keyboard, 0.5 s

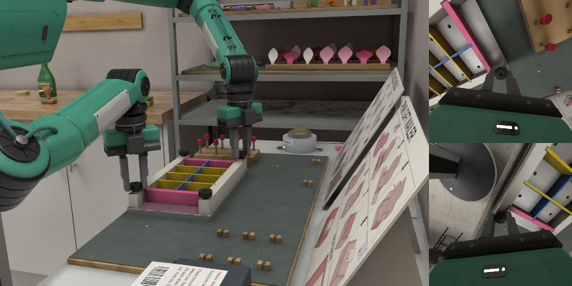R -182 334 961, 0 100 0, 93 0 37, 26. L 55 332 1178, 0 100 0, 82 -1 57, 26. Base. Camera 1231, -1 25 97, 100 4 0

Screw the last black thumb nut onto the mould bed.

R> z11 L> d1 z11
